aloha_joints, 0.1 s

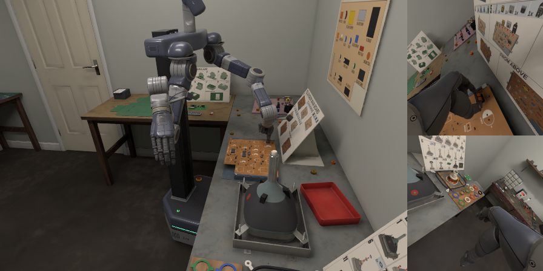R joints 96 37 -18 112 23 -109 -2, 201 -601 1009, 0 0 -100, 50 -86 0, 96, tips 15 -12 123, 21 106 124, 4 106 125, -13 107 122, -28 104 102. L joints -21 68 -93 38 66 -107 163, 460 -12 794, 0 2 -100, 19 -98 -2, 10, tips 15 -29 124, 15 -63 125, 7 -45 64, -10 -42 57, -22 -41 52. Torso joints 587. Base. Camera 600 -1223 1443, -35 82 -46, 93 37 -6
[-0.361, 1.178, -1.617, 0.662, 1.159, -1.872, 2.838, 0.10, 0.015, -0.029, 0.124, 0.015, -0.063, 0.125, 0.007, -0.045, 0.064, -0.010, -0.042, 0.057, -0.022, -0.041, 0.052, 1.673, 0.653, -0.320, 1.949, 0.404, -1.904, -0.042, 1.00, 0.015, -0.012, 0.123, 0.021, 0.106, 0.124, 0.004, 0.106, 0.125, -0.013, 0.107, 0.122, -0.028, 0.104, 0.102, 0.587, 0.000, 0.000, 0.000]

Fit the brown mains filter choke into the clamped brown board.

[-0.371, 1.165, -1.619, 0.634, 1.154, -1.852, 2.824, 0.00, 0.020, -0.069, 0.105, 0.023, -0.024, 0.103, 0.007, -0.045, 0.064, -0.010, -0.043, 0.056, -0.022, -0.042, 0.051, 1.670, 0.654, -0.322, 1.949, 0.401, -1.904, -0.039, 1.00, 0.015, -0.012, 0.123, 0.021, 0.106, 0.124, 0.004, 0.106, 0.125, -0.013, 0.107, 0.122, -0.028, 0.104, 0.102, 0.587, 0.000, 0.000, 0.000]
